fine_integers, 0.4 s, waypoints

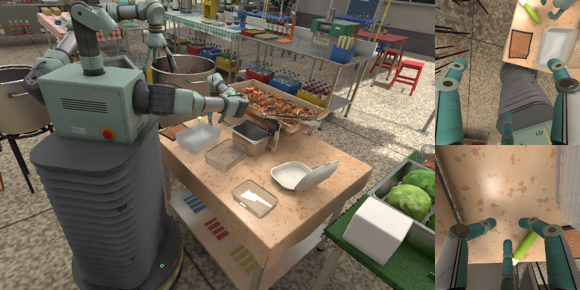R 534 -350 743, 0 0 -100, -21 98 0, 46, tips 0 -31 147, 27 15 147, -26 16 147. L 447 -74 1066, 0 0 -100, 0 -100 0, 142, tips 0 82 147, 71 -41 147, -71 -41 147. Camera -740 -488 1449, 82 7 -56, 12 -99 5
53356,-35033,74276,3357,-31206,-3,4561,0,-3105,14680,2680,1541,14675,-2615,1557,14690,44656,-7417,106581,-31405,-32,39,14210,0,8202,14656,7110,-4105,14652,-7109,-4104,14653

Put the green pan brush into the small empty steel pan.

54427,-29067,73511,4919,-31026,44,4578,0,-3041,14595,2696,1506,14695,-2642,1586,14699,44693,-7403,106570,-31417,-38,27,14210,0,8202,14656,7110,-4105,14652,-7109,-4105,14653
